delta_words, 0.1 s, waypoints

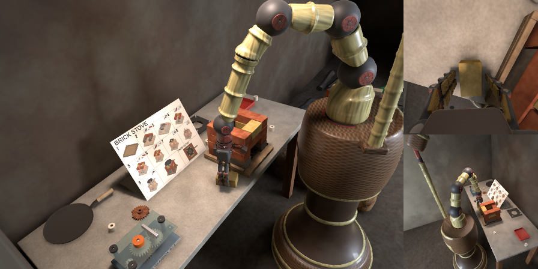R 32 906 913, 0 100 1, 28 -1 96, 78. Base. Camera 949, -5 59 80, 100 9 0

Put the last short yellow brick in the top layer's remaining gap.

R down 3 tipaway 0 B500499500
